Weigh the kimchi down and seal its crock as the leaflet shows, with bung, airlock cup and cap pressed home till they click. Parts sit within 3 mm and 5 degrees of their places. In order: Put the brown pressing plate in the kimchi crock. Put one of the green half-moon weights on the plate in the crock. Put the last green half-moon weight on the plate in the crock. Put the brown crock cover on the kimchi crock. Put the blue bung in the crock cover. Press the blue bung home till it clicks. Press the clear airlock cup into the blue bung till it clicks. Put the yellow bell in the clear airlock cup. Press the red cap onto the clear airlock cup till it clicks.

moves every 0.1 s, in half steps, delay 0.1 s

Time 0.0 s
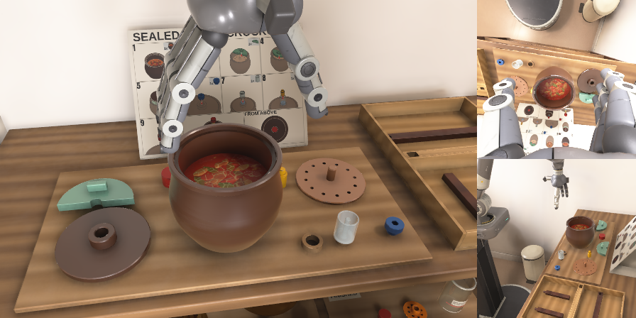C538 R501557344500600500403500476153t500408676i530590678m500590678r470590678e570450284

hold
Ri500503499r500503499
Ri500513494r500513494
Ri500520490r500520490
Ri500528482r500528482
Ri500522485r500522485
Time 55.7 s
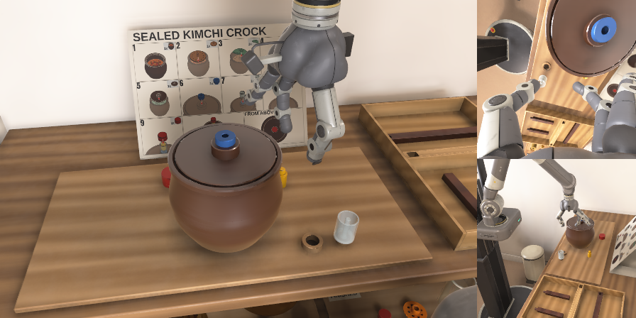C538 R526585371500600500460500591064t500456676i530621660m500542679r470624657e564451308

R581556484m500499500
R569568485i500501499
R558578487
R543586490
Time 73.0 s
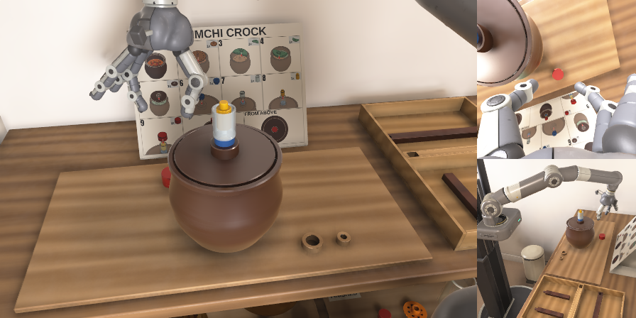C538 R463594409496598479403501526070t500453676i530625657m500546678r470624657e532508351

R499608502510482500500
R500604500509486502500
R498586499504492501500
R500560500503496500500
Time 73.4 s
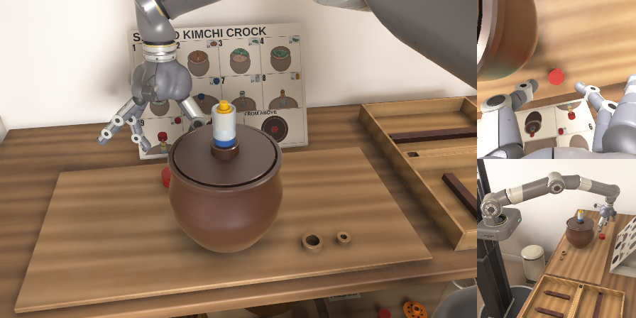C538 R463617410499599485401501513070t500453676i530625657m500546678r470624657e529518353

R501530498
R501508498502500501500
hold
hold
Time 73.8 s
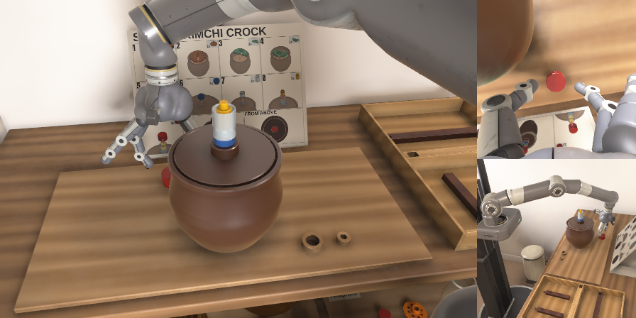C538 R463625409499599486401501511070t500453676i530625657m500546678r470624657e528522353

R500512503t500504500m500496500
R502522504t500505500m500495500
R500528503t500505500m500495500
R499528502t500505500m500495500
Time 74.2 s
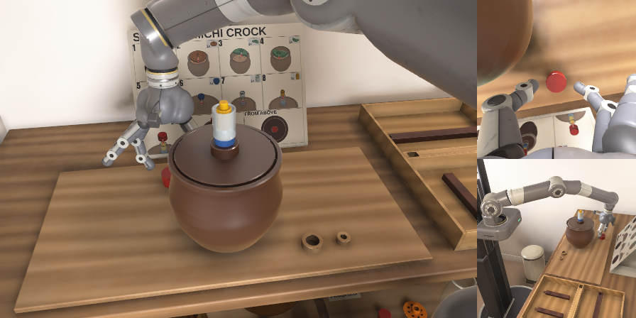C538 R463628410499599486401500511066t500455676i530625657m500543678r470624657e528524354

R500526500t500505500m500495500
R500516500t500505500m500495500
Rt500505500m500495500
R501502498t500505500m500495500
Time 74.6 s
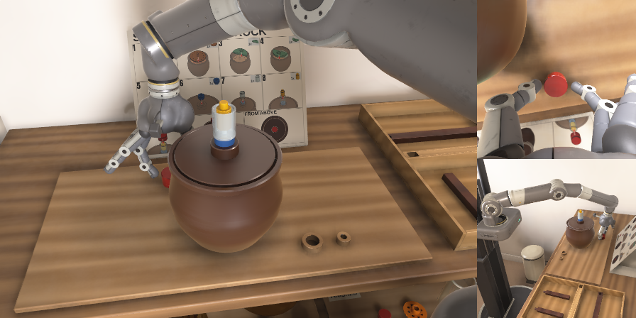C538 R463633410499599486401500511055t500460676i530625657m500538678r470624657e527528354

Rt500505500m500495500
Rt500505500m500495500
Rt500505500m500495500
Rt500505500m500495500
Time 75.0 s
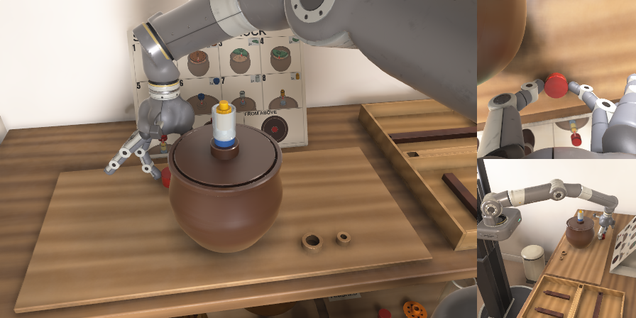C538 R463633410499599486401500511044t500465676i530625657m500532678r470624657e527528354

Rt500506498i500499501m500490497r500499501
Rt500519494i500494505m500471489r500494505
R500496500t500531487i500493506m500454477r500493506
R500476500t500534485i500492506m500451474r500492506
R502452501t500534485i500492506m500450474r500492506
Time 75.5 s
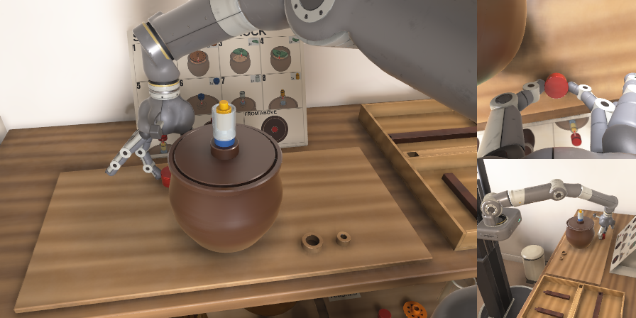C538 R463633410499599486401500511038t500468675i530621660m500530677r470620661e527527354

R502426501t500533486i500492506r500492506
R501410498i500492505r500492505
R504400495i500492505r500492505
R509400492i500492505r500492505
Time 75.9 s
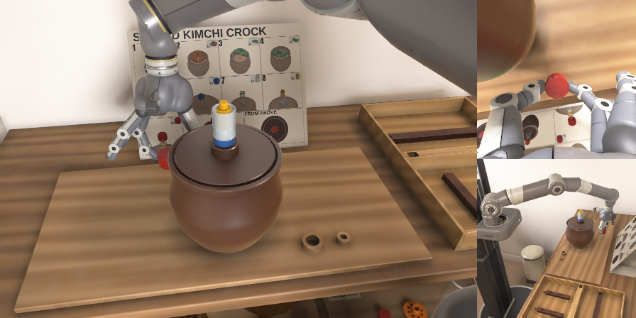C538 R463618410498599486401500511038t500469675i530611667m500530677r470611667e529517353

R515402487499500502500i500492505r500492505
R519404482i500492505r500492505
R527408475i500492504r500492504
R532412469
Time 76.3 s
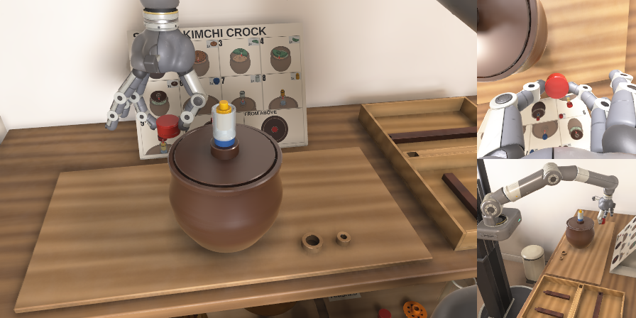C538 R466597407497599487401499511038t500469675i530602673m500530677r470602673e534500349

R538416461
R543420457i500497501r500497501
R548426451
R550430448
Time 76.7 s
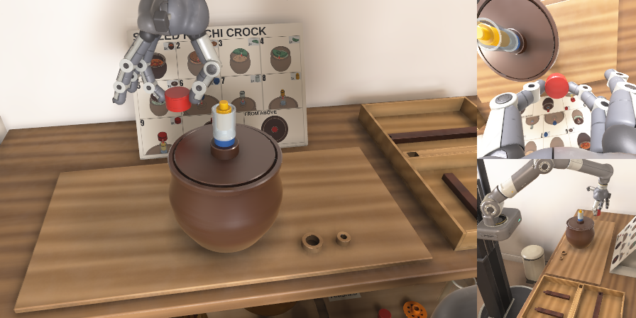C538 R474578399497599487401499511038t500469675i530596676m500530677r470596676e543482342

R553434447
R555440444
R557452443
R555468444
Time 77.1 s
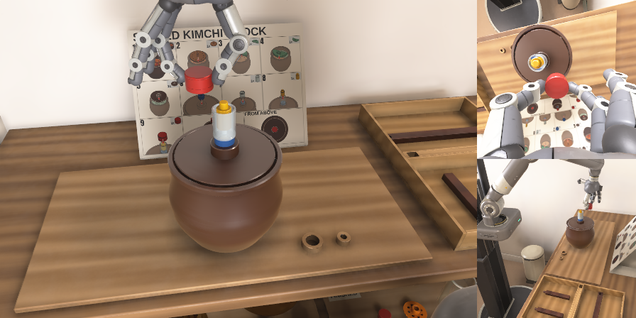C538 R485564388497599487401499511038t500469675i530595676m500530677r470594676e554466330

R540498460
R520524480
R505524494
hold
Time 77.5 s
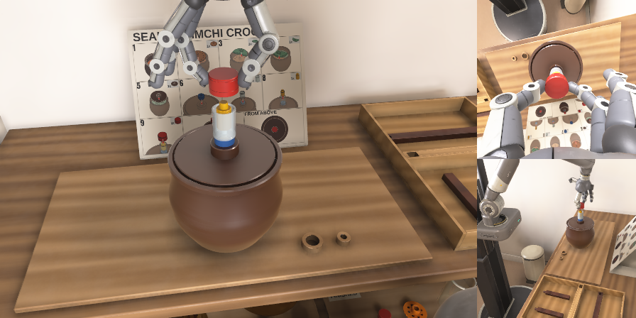C538 R494562379497599487401499511038t500469675i530594676m500530677r470594676e560459322

R501500498
hold
hold
R500504500
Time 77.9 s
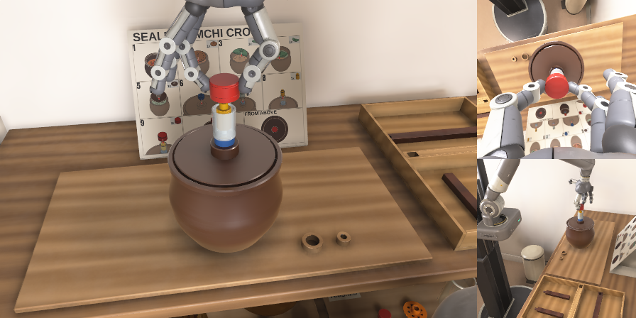C538 R494563378498599486401499511038t500469675i530594676m500530677r470594676e560459322

R498508499
R498514499500500503500
R500520500
R500522500
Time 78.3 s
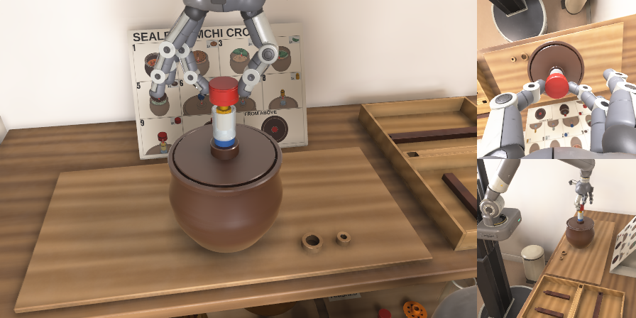C538 R494565378497599486401499511038t500469675i530594676m500530677r470594676e560459323

R500518500
R500516500
R500516500
R501516498
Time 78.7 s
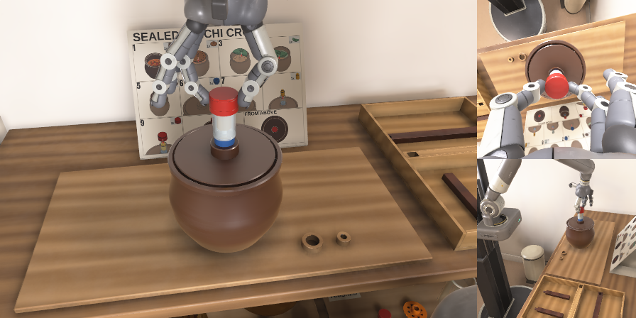C538 R494569379497599486401498511038t500469675i530594676m500530677r470594676e559460324

R501516498
R500520497
R500526497
R500530497
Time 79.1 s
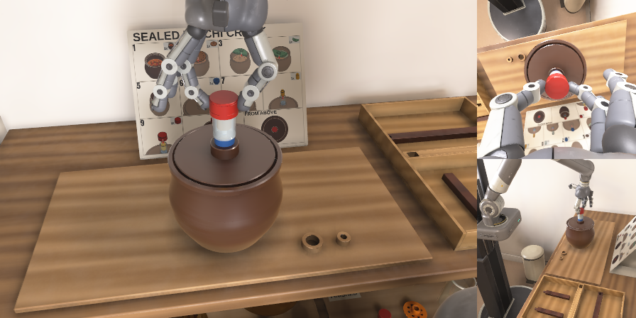C538 R494571378496599486401498511037t500470674i530594676m500530677r470594676e559460325

R500534497
hold
hold
R501522498
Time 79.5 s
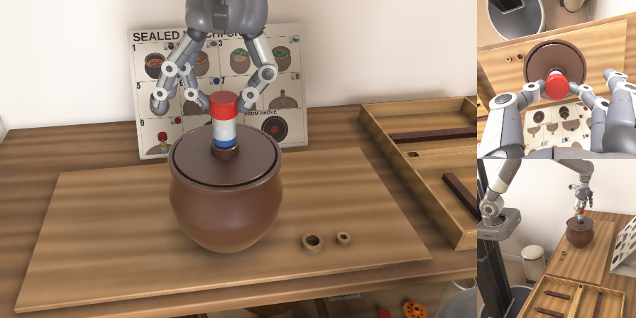C538 R494572378496599487401497511037t500470674i530594676m500530676r470594676e559460325

R501514498
R500508500
R502502501
R503502500
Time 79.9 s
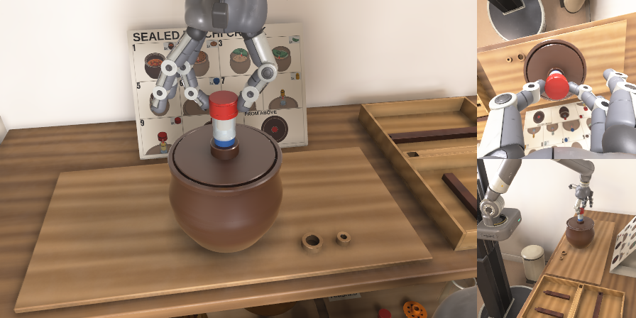C538 R494571378496599486401498511037t500469674i530594676m500530676r470594676e559460325

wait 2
R500502500t500526491m500461484
R500500500t500509498m500486497
Rt500499500m500500501
Rt500498500m500502500
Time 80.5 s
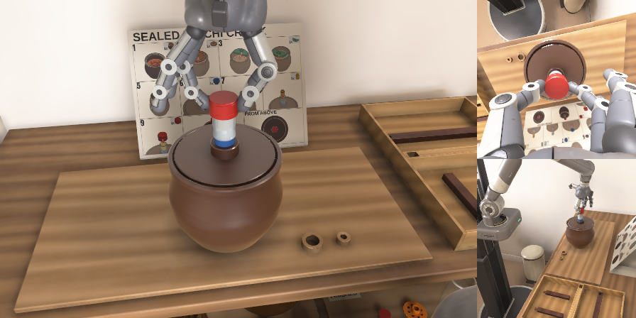C538 R494571378496599486401498511039t500468675i530594676m500530677r470594676e559460325

Rt500497500m500502500
Rt500496500m500503500
Rt500493500i500514493m500506500r500514492
Ri500517491m500507500r500520489
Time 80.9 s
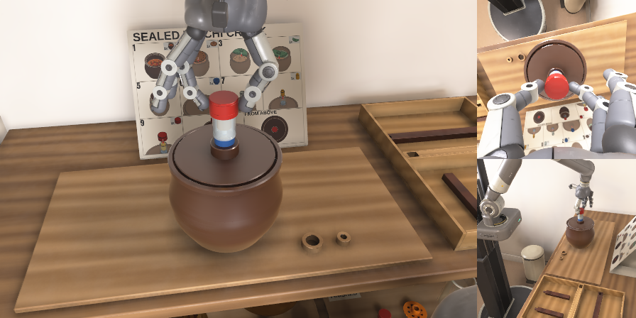C538 R494571378497599486401498511046t500465675i530595676m500534677r470594676e559460325

Rt500495501i500517490m500505501r500520488
R503496500t500495501i500516489m500504501r500514491
R504476498t500492501i500514490m500507501r500512491
R506452492i500511492m500506500r500509493
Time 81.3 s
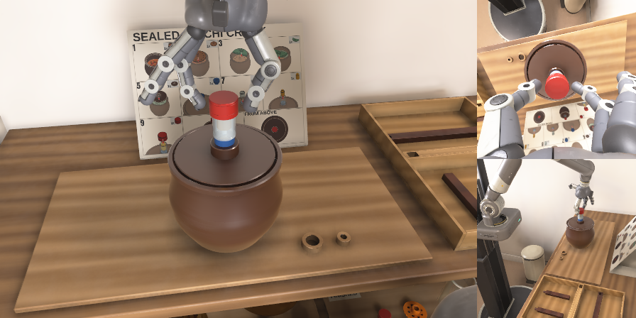C538 R494571378497599486401498511059t500459676i530616664m500540678r470616664e559460324

R516432479i500506495r500506495
R527424468
R541430453
R547446445i500502498r500501499
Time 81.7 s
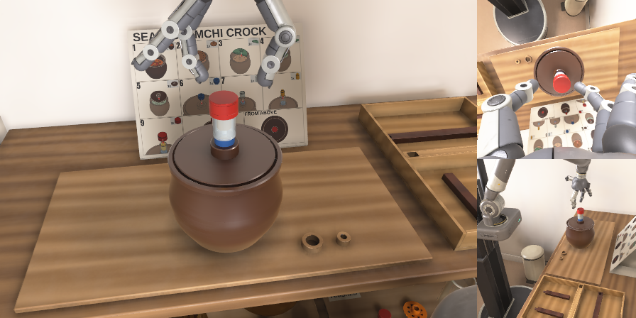C538 R498556373496599487401498511070t500453676i530623658m500546678r470624658e563455316

R543466450
R532482462
R517494481
hold
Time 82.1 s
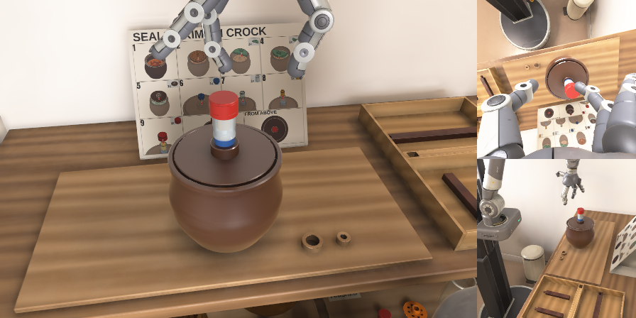C538 R507549363496599487401498511070t500453676i530623659m500546678r470624657e570448303

hold
hold
hold
hold
hold
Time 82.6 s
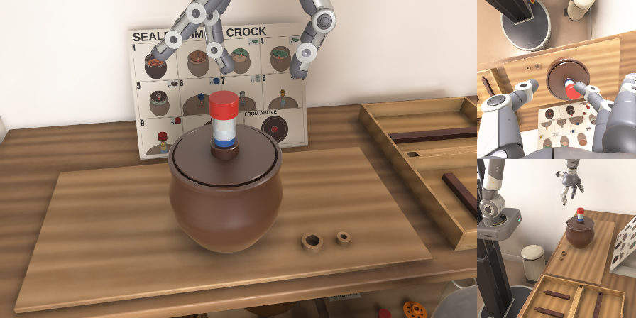C538 R507549363497599486401498511070t500453676i530623659m500546678r470624657e570448302

hold
R500498500
hold
hold
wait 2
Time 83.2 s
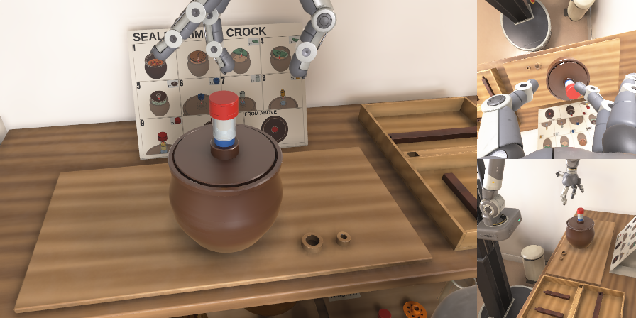C538 R507549363497599486401498511070t500453676i530623659m500546678r470624657e570448302

hold
hold
hold
hold
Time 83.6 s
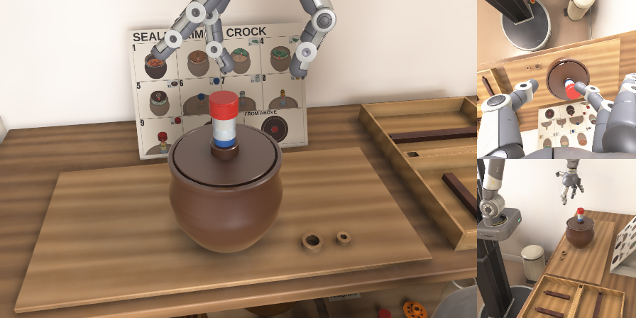C538 R507549363497599486401498511070t500453676i530623659m500546678r470624657e570448302

done
